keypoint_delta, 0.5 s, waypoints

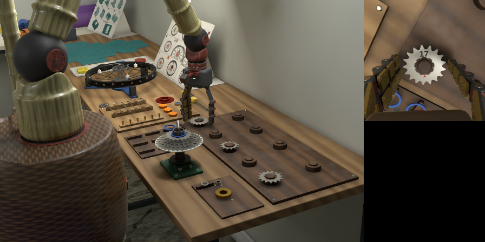R 24 648 1598, -1 100 0, 85 1 -52, 83. Camera 1487, -2 38 92, 100 6 0

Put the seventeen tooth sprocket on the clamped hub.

R500500500514499492487499509
